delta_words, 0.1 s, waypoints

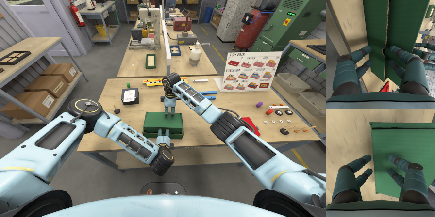R 39 544 400, 0 100 -9, -3 -9 -100, 35, tips 18 -27 131, 19 24 130, -19 24 130, -19 -28 131. L 3 571 250, 3 69 73, 3 -73 69, 39, tips 19 27 131, 19 -27 131, -19 -27 131, -19 27 131. Base. Head 0 52. Camera 1495, 0 79 62, 100 0 0

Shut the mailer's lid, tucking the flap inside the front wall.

R down 5 near 3 tipaway 0 open 11t500498500i500512502m500513502r500499500 L down 6 near 1 tipaway 1 open 3t500503500i500499500m500500500r500503500 B500501500 E500500
